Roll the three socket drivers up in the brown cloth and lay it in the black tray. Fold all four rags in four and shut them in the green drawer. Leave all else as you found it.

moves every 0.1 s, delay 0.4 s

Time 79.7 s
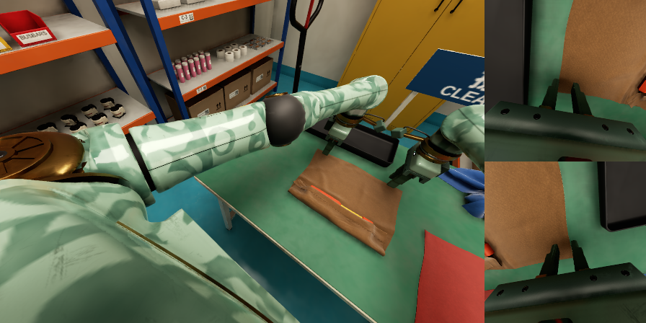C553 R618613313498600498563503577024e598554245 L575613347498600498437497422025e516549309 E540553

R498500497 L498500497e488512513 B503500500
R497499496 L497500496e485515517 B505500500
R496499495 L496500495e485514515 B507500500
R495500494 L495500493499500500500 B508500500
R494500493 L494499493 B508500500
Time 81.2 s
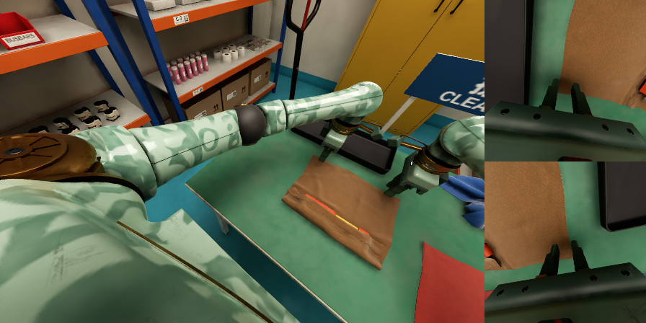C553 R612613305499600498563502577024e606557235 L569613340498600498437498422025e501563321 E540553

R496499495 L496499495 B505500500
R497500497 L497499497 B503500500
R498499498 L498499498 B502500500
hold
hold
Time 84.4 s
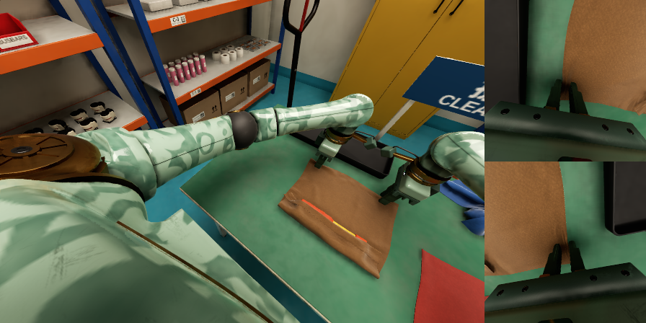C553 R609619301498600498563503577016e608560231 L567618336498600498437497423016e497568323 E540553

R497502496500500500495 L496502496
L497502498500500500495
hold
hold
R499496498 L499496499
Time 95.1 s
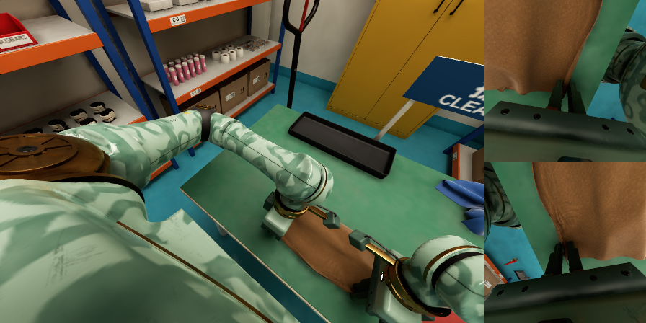C553 R563617245491599489563514577012e619558202 L520616280491599488437486423012e473572334 E540553

R500480504500500499500 L504481500501500500500
R502479508503500498524 L508481504503500498524
R506484514505500497500 L514485508504500496500
R508490520506500495515 L519491511505500495515e510492498
R510495523505500495500 L522495512506500496500e510497497
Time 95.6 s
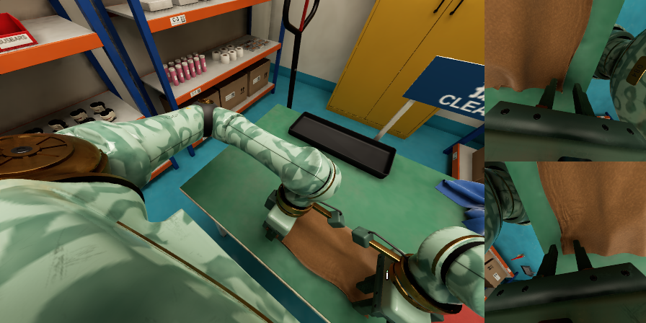C553 R561612244487598483562521576031e620555203 L520611278486598484438479424032e475569335 E540553

R510497523505500496513 L523497513505500496513
R510498523504500497500 L523498513504500496500
R510498523504500497512 L522498512504500496511
R510498522504500497500 L522498513504500497500
R510498521504500497504 L521499512504500497505
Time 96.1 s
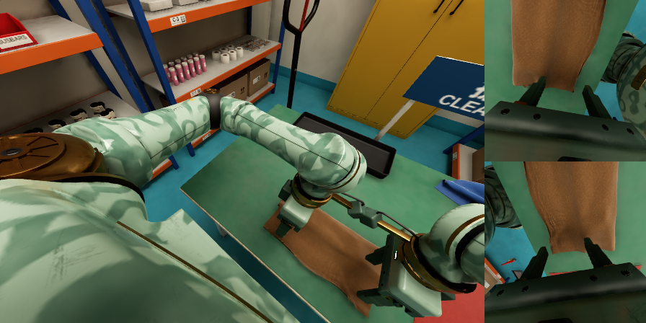C553 R566606254494599492563510577083e620550208 L529606283493599493437490423083e481562335 E540553

R508499517503500498500 L517500509
R505500511502500498500 L511500507502500498500
R502500506 L505499503
hold
hold
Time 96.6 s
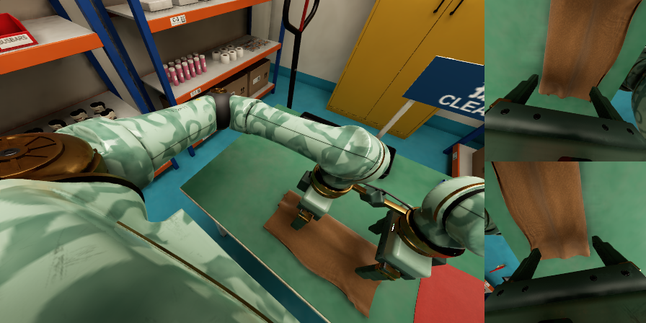C553 R571605266500600498563502577100e619549213 L541605290498600500437498422100e485561334 E540553

R500499499
hold
hold
R499504500 L500504500
R499509500500500501495 L501509499500500500497e499512497
R499514501 L502514498
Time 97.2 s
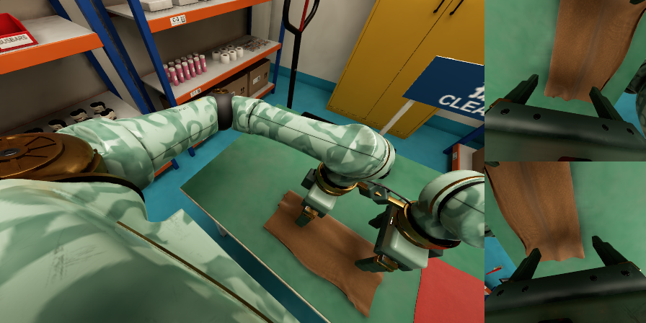C553 R572605268501600500563500577100e618549214 L543605291499600501437500423100e486561333 E540553

R499518501501500500496e497517498 L502516498499500500500
R498519501e497518498 L502517499
R498518501 L501517499500500499500
R499514501500500501500 L501514499
R499509500 L501509499
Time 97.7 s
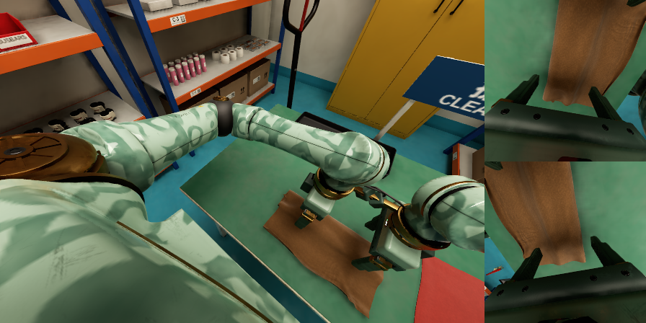C553 R572609268500600500563500577092e618552214 L544609291499600500437500423097e486565332 E540553

R500505500 L501504499
hold
hold
hold
R499499500500500500496 L499500499500500500496
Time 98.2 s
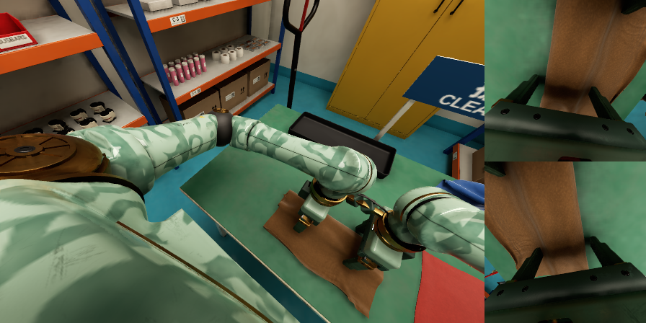C553 R572617269500600500563500577092e617559213 L544617291500600500437500423097e485572329 E540553

hold
R500499499500500500496 L499500500500500500496
hold
R500499500500500500496 L500499500500500500496
hold
R499500500500500500496 L500499500500500500496
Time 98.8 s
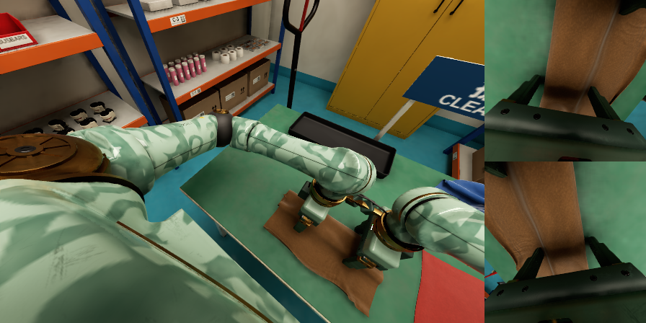C553 R571618269499600500563500577088e616559213 L544617291500600500437500423093e485572329 E540553

hold
R500500499500500500496 L500500499500500500496
hold
R500499500500500500496 L499500500500500500496
R499499500 L499499500
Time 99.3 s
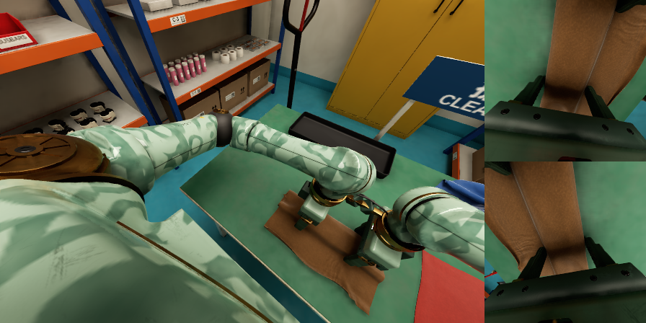C553 R572618269499600500563500577076e617559213 L544617291500600500437500423081e485572329 E540553

R499499500500500500496 L500499500500500500496
hold
R500500499500500500496 L500500499500500500496
hold
R500500500500500500496 L499499500500500499496
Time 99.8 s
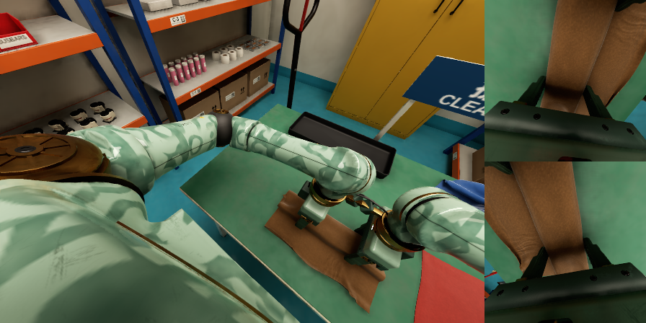C553 R572618269499600500563500577068e617559213 L544617291500600500437500423073e485572329 E540553

hold
R499499500501500500496 L499499500500500500496
L500500499
hold
hold
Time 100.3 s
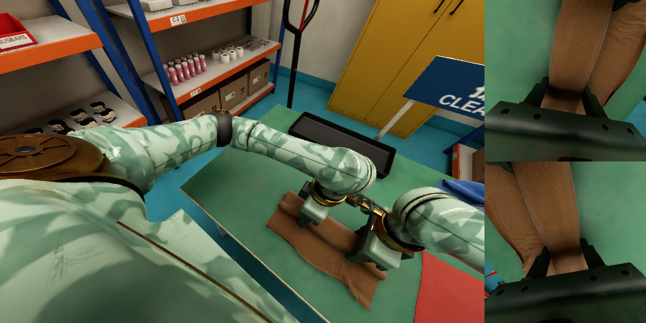C553 R572618269499600500563501578057e616559213 L544617291500600500437500423062e485572329 E540553

R500500500500500500496
hold
hold
hold
R499493499500500499500 L500494500
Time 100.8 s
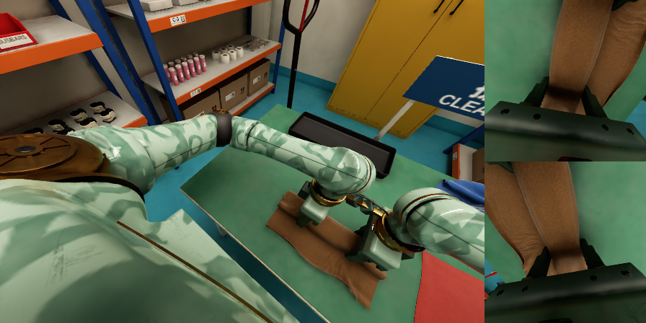C553 R572618269499600500563500578055e617559213 L544617291500600500437500423061e485572329 E540553

R499486499 L500487500
R500480500500500499500 L500480500
R500476501500500499496 L500475501
R501475502 L501474503501500500496e505482505
R502475504501500499500 L502474504
R503476505501500499496 L503477505501500499496
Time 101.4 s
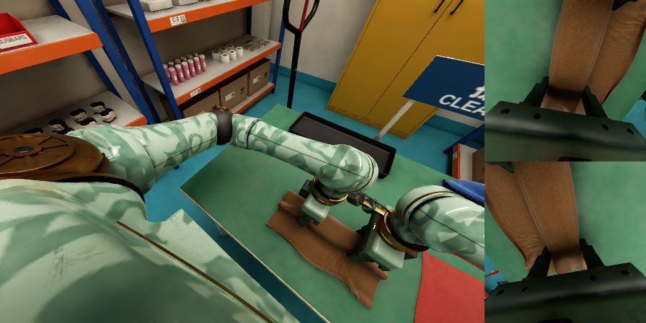C553 R571615269500600500563500578053e617557213 L544615291500600500436500423060e485570330 E540553

R501485503 L502486504
R500495501500500500496 L500495501500500500496
R500500500
R500500500500500500496 L500500499500500500496
hold
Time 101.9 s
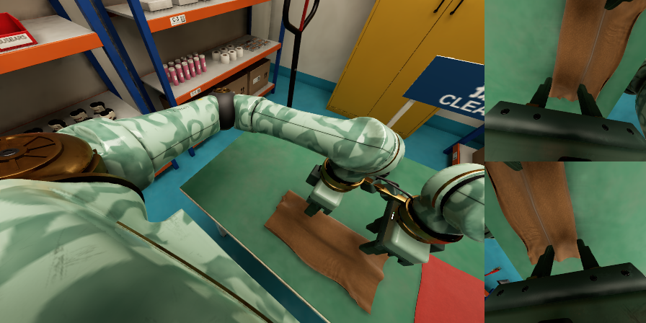C553 R572602270502600502563498578045e618548215 L545601292501600501437501423050e488559333 E540553

R499499500500500500496 L499499500500500500496
hold
R500500499500500500496 L500500500500500500496
R500500499 L500500499
R500500500500500500496 L500500499500500500496
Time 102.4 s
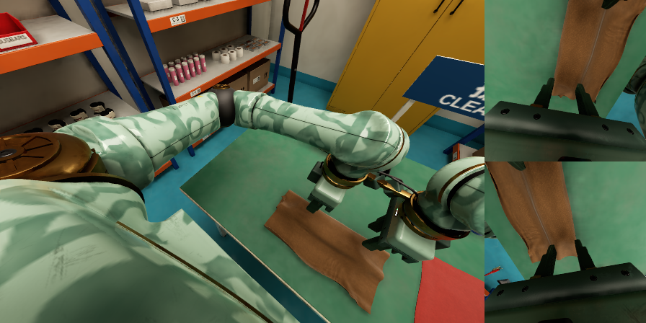C553 R572601271502600502563498578037e618547216 L546600293501600501437501423042e488558333 E540553

hold
R499499500500500500496 L499499500500500500496
R499499499
R500499499500500500496 L500499500500500500496
L500500499
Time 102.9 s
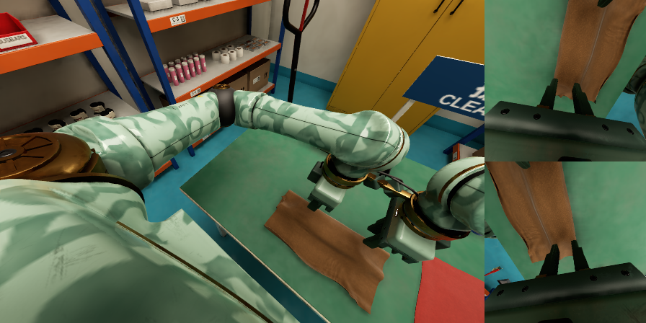C553 R573601271501600501563498577025e618547216 L546600293501600501437501423030e488558333 E540553

R500500500500500500496 L500500499500500500496
hold
R499500500500500500497 L499499500500500500496
hold
R500499499500500500497 L500500500500500500497
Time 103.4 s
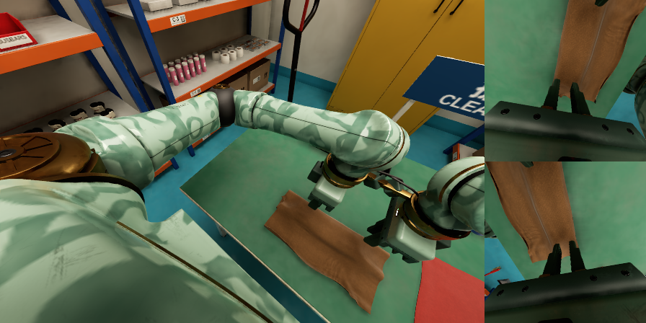C553 R573600271501600501563498577017e618547216 L546600293501600501437501423022e488558333 E540553

R500499499
R500499500500500500497 L500500499500500500497
R499500500
R499500499500500500516 L499499500500500500516
R500500498 L498499501
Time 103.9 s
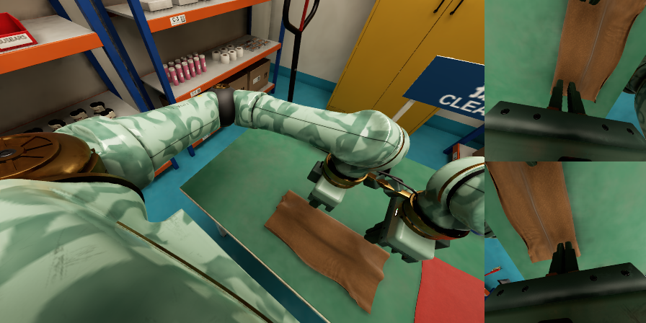C553 R573601271501600501563498577003e618547216 L546600293501600501437501423011e488558333 E540553

R502499497500500500523 L495499502500500500523
R504500495 L492500504
R505501494500500500522 L490501506500500500520
R505502493 L489503506
R505502493500500500527 L489503506500500500525
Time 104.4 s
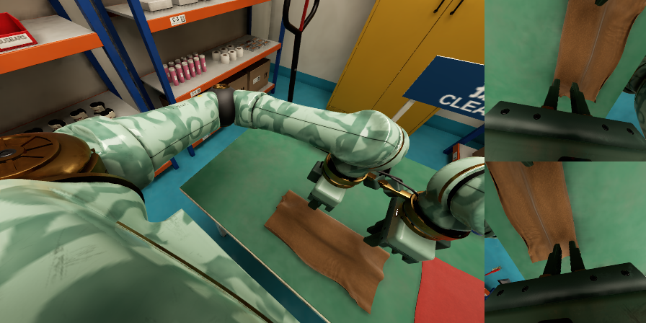C553 R573601271501600501563498578016e618547215 L545600293501600501437501423021e487558333 E540553

R506503493499500501500 L490504506
R506505492499500501511 L490506506500500501510
R505507493 L491508505
R504509493 L492509503
R504510494 L493511502e492513499
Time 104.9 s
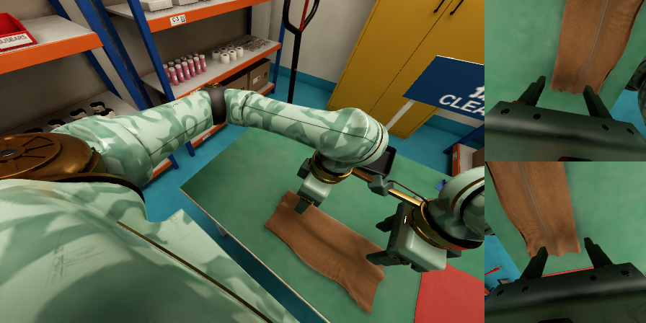C553 R575601267501600501563498578084e619547211 L540601296501600501437501423085e482559336 E540553

R503511496 L495512501
R502512497 L497512500
R501513498 L498512500
R500513498 L499512500
R500512499 L500512500
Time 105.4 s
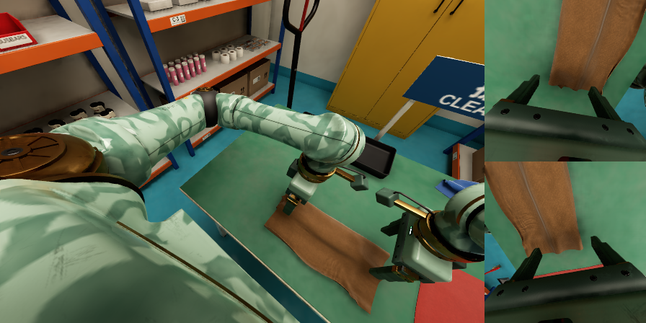C553 R578606264500600500563500577095e620550206 L536606298500600501436500423095e477563337 E540553

R500512500 L500511499
R499513500 L499511499
R499511500 L499510500
R500507500 L500507500
R500504500 L500503500
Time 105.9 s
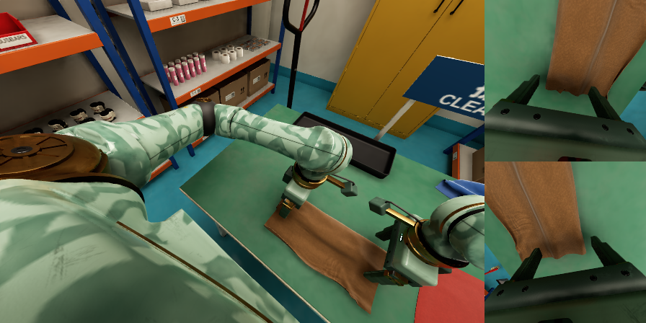C553 R579613263500600500563500578095e620555204 L535613299500600501437500423095e475569335 E540553

L500501499
hold
L500500499499500500500
L500499500
hold
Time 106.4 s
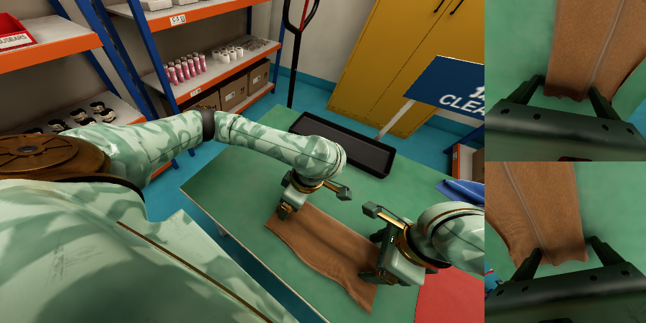C553 R579618263500600500563500578095e619558204 L535617299500600501437500423095e474572334 E540553

hold
hold
R500500499
R500500499500500500492 L499500500500500500493
hold
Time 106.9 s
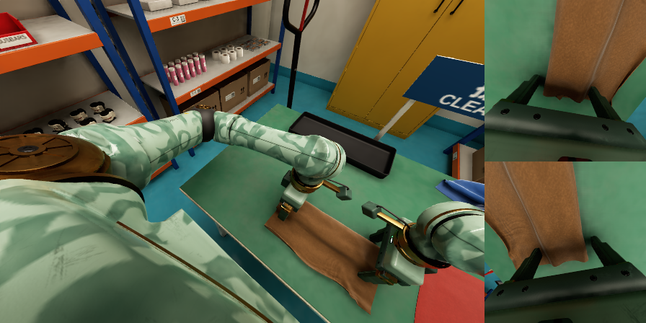C553 R579618263500600500563500578095e619558204 L535617298500600500437500423095e474572334 E540553

R499500500500500500492 L500500499500500500492
hold
R500500500500500500493 L500500500500500500493
hold
R500500499500500500492 L499500500500500499492
hold
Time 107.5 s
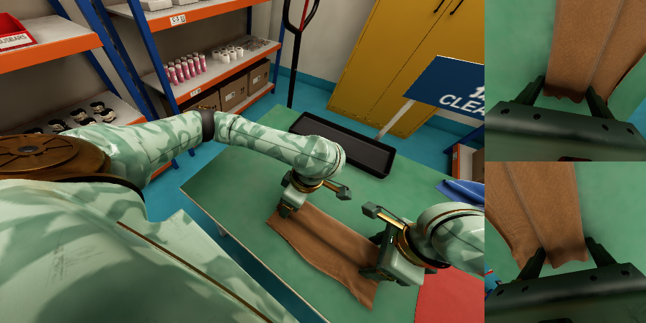C553 R579618263500600500563500578079e619558204 L535617298500600500437500423080e473572334 E540553

R499500500500500500492 L500500499500500500492
hold
R500500500500500500493 L500500500501500500492
hold
R500500500500500500492 L499501500500500500493
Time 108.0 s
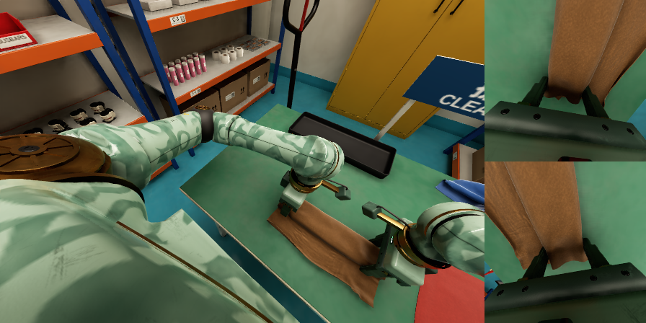C553 R579618263500600500563500578056e619558204 L535618299500600500437500423057e473573334 E540553

hold
R500499500500500500492 L500500500500500500492
hold
R500500500501500500493 L500500500500500500492
hold
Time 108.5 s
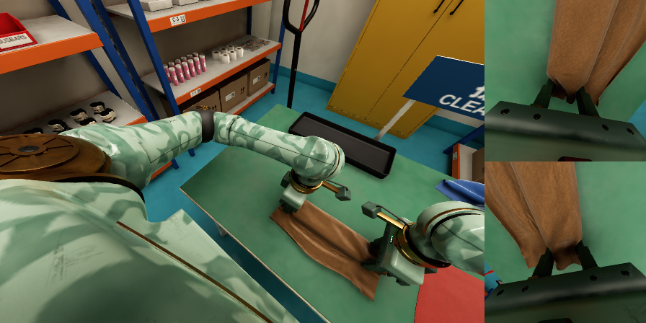C553 R579618263500600500563500578042e619558204 L535618299500600500437500423042e473573334 E540553

R500500499500500500492 L499500500500500500493
hold
hold
L500501499
R499500500500500500492 L500500500500500500490
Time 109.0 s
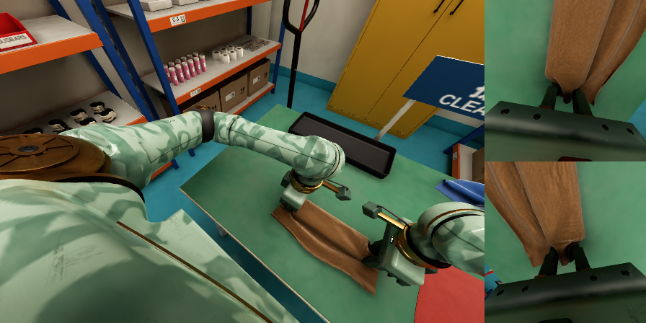C553 R579618263500600500563500578019e619558204 L535618299500600500437500423020e473572334 E540553

L500500500500500500490
R500500500500500499494 L500500500500499500493
R500500499500500499494 L499500500501499500493
R500500499500500500495 L499501500501500500495
R500500499500500500495 L500500500500500500495
L500500500500500500500
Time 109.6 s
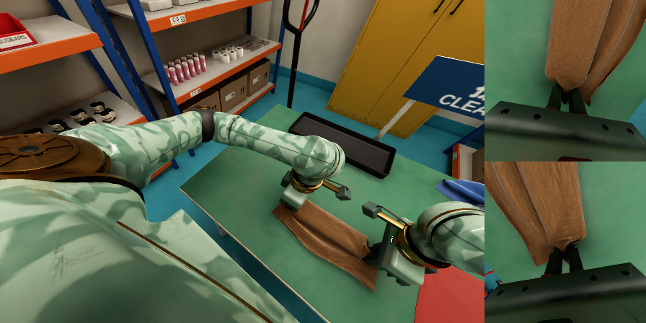C553 R579618263499600500563500578013e619558204 L535618298500600500437500423014e473572334 E540553

hold
hold
hold
hold
R500497500 L499497500
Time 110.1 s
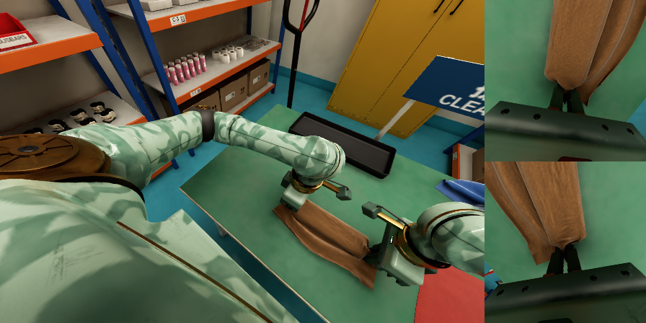C553 R579618263500600500563500577008e619558204 L535618298500600500437500422009e474572334 E540553

R500493500 L500493500
R500488500 L500488500
R499485500 L500485499
R499484500 L500484499
R499484501 L501483500
R500484502 L501483501501500500500
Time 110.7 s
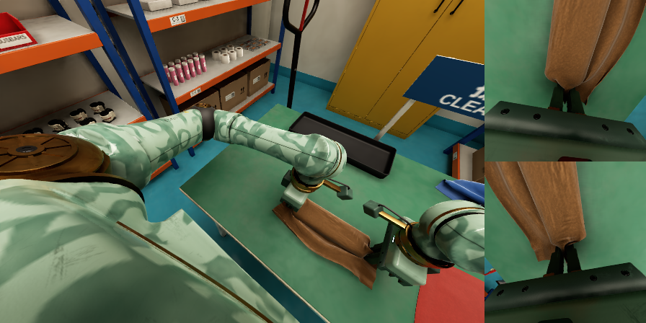C553 R579616263500600500563500577008e619557204 L535616298500600500437500422009e474571334 E540553

R500484503 L501484502501501499500
R501484503501500499500 L502485503
R501485504 L502484504
R502486505501499499500 L503485504501500499500
R503486506 L503485506
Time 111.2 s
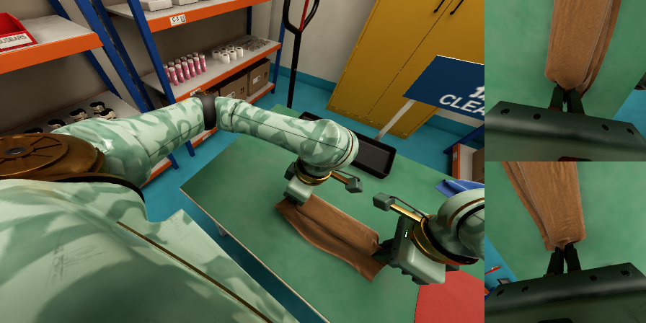C553 R579608264500600500563500577008e620552205 L535607299500600501437501423008e476564337 E540553

R503486507501500499500 L503486506e501493501
R503486508 L504486508501499499500
R503488508501500499500 L504488508
R503489510 L504488510501500499500
R503489511502500499500 L504489511502500499500
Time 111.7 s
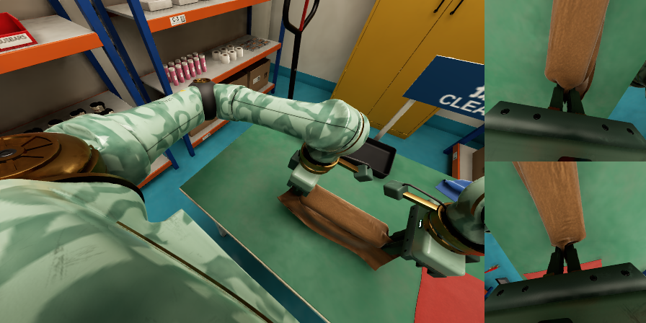C553 R580600267502600502563498578008e620547207 L537600301502600502436503423008e476557338 E540553

R503490512 L504491512502500498500
R503492512 L504491512
R504493513501500499500 L504492512501500499500
R503493514 L504493513501500499500
R503493514502500499500 L504494513501500499500
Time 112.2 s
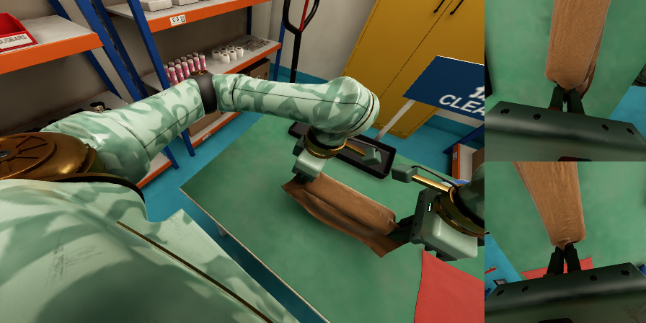C553 R582594272503600504563495577008e620543210 L539594307503600504437505423008e476553339 E540553

R503494514 L504495514501500499500
R503496514 L504495513501500499500
R502497511501499499500 L503496511501500499500
R501498508 L502498507
L501499503
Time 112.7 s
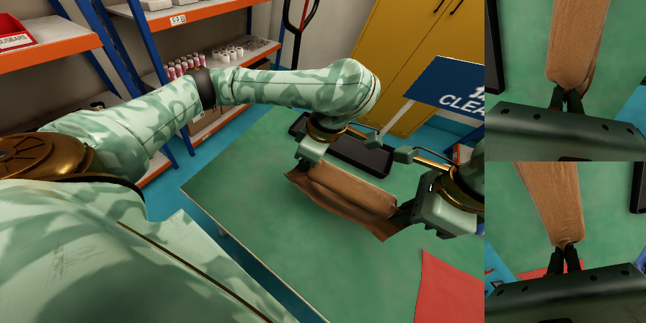C553 R585591279505600505563493577008e619541215 L541590314504600506437507423008e475551340 E540553

hold
hold
hold
hold
hold
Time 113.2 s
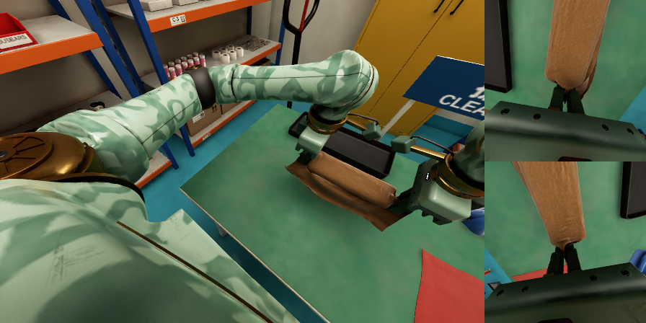C553 R586590284506600506563492578008e617540218 L542589319505600507437508423008e474551340 E540553

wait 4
R501498506502500499500 L502498505502500498500e499506499
R503497513504500497500 L505497513504500496500
R505497520506500496500 L507497520505500495500
R507497526507500495500 L509496525507500494500
R509496528508500494500e495509512 L510496527508500493500
R509496528509500493500 L511496527508500492500
R509498527509500493500 L511497527508500492500
R510497528509500493500 L511497527508500492500
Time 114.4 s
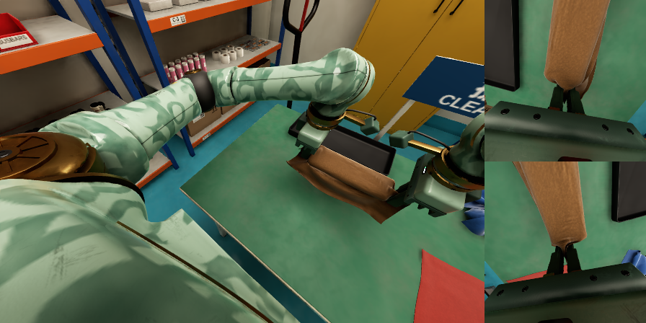C553 R588589289509599511562486577008e617541221 L544589325509599512437515424008e474553340 E540553

R510497528509500493500 L512497527509499492500e499516495
R511498527509500493500 L513497527509499492500
R511498526510500493500 L514498526509500492500
R511498526510500493500 L514498525510501492500
R512499526510499493500 L514499524510500492500
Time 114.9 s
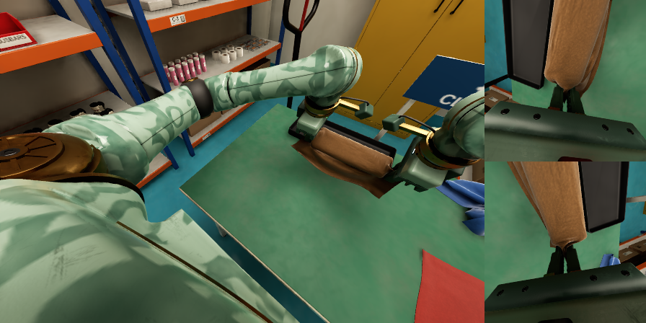C553 R593588304521595525560467573007e613544227 L549587340521594525440533427008e471558340 E540553

R512500525510499492500 L514499523509500491500
R511500524510500492500 L514500523509500491500
R511500524510500492500 L514500523510500492500
R512502524510499493500 L514501522510501492500
R513503523510499493500 L515501521510501491500
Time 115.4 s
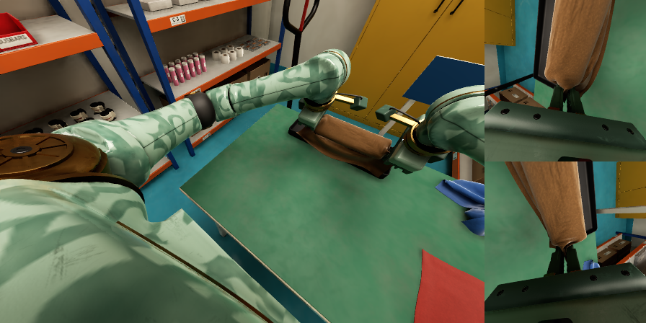C553 R600587319533586540555449566007e610549232 L556587355532586540446552434008e472565337 E540553

R512502523510500492500 L515501520510500491500
R511503521509500492500 L514502519509500492500
R509502517508499494500 L512502514507501493500
R506501512506499496500 L509501508505501495500
R502500505 L505499503503501497500
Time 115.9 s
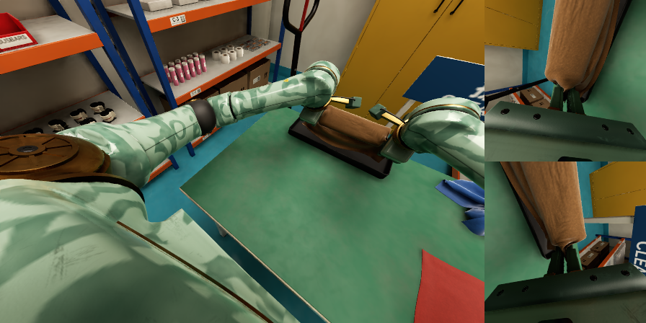C553 R608589332543573553546431556007e607554235 L564588368544572554454569444008e471569336 E540553

R499500501
hold
hold
hold
hold
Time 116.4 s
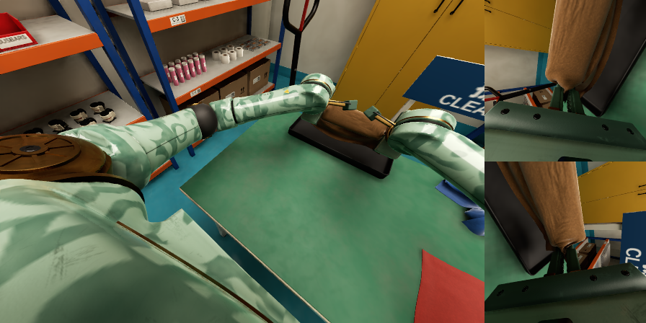C553 R613590340550562560540422548007e604556237 L568589376549562561461579452008e471571335 E540553

B502500500
B506500500
B510500500
L502500498 B513500500
B516500500
B517500500
B517500500
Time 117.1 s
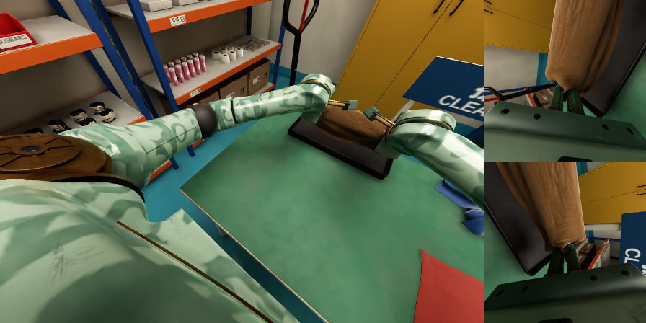C553 R613590340550562561539421548007e604557238 L569589376550561561461579452008e471571335 E540553

B516500500
B515500500
B512500500
B508500500
hold
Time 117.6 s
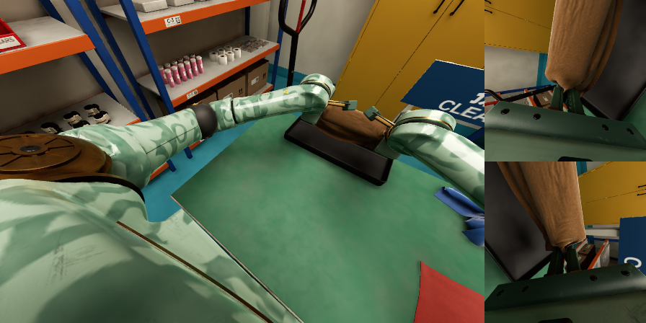C553 R613590340550562561539422548007e604556237 L569589376550562561461579452008e471571335 E540553

hold
hold
hold
hold
hold
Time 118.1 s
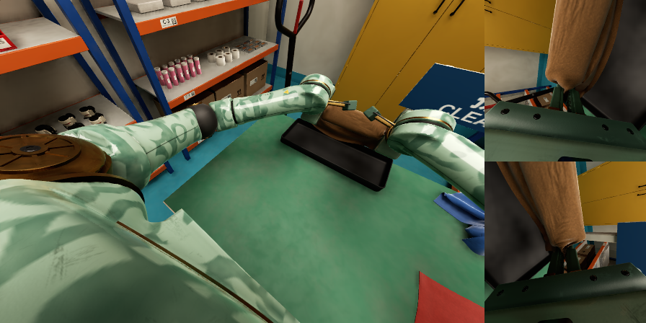C553 R613590340550562561539422548007e604556237 L568590376550562561461579452008e471571335 E540553

hold
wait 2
R498502500 L502501498
R498505500501499499500 L502504498501500499500
R498509500502499499500 L502508497
R499510500 L502510496501501498500
